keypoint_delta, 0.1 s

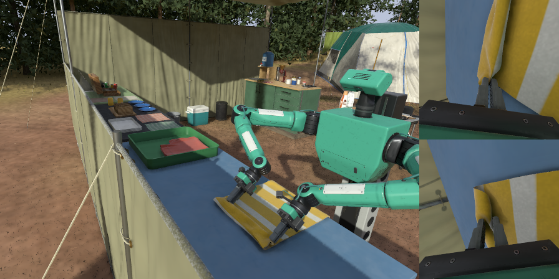R 114 636 966, -66 64 -39, 55 77 33, 15. L 250 640 736, -66 64 -40, 55 77 32, 5. Base. Camera 670, 1 34 94, 100 -3 0

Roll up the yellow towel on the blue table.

R489500517500499500500499500 L500500500502503502497496499 B500500500
